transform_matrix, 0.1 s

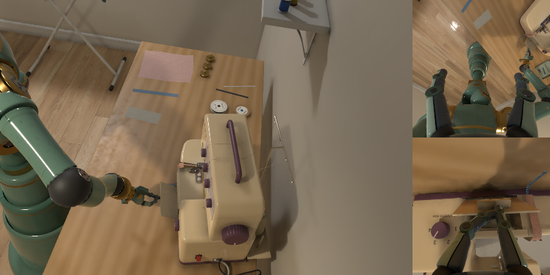R 290 -418 68, 62 -40 -67, 54 84 0, 0, tips 0 14 90, 0 24 104. L 358 -14 567, 0 0 -100, 0 -100 0, 83, tips 0 50 96, 0 -49 97. Camera 5 -888 1069, 45 46 -77, 79 -61 10
right matrix: -0.565 0.542 0.623 0.290 0.360 0.841 -0.405 -0.418 -0.743 -0.005 -0.670 0.068; gripper: 0.000; thumb: 0.000 0.014 0.090; index: 0.000 0.024 0.104
left matrix: 1.000 0.001 -0.002 0.358 0.001 -1.000 0.002 -0.014 -0.002 -0.002 -1.000 0.567; gripper: 0.083; thumb: 0.000 0.050 0.096; index: 0.000 -0.049 0.097

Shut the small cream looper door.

right matrix: -0.564 0.541 0.624 0.304 0.360 0.841 -0.404 -0.427 -0.743 -0.003 -0.669 0.087; thumb: 0.000 0.019 0.086; index: 0.000 0.017 0.103
left matrix: 1.000 0.002 -0.001 0.358 0.002 -1.000 0.001 -0.014 -0.001 -0.001 -1.000 0.566
